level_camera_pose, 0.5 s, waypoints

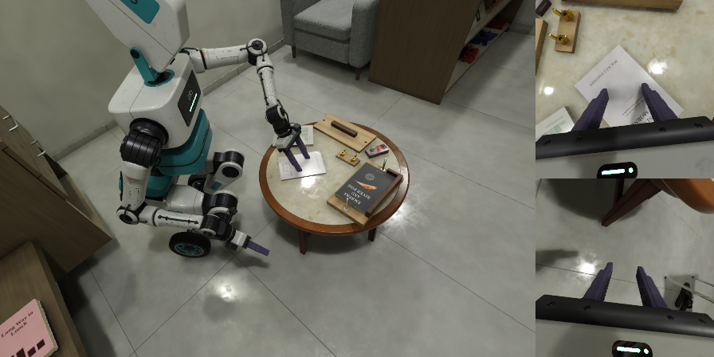R -175 1042 486, 57 82 -4, 68 -50 -54, 50. L 24 925 832, 37 91 -21, -50 0 -86, 70. Base. Camera 1364, -11 77 63, 99 14 0
R456760371557582496568450446050 L506731458537591479450500414070 B500500500

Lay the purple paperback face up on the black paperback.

L485733463532593481450499414070
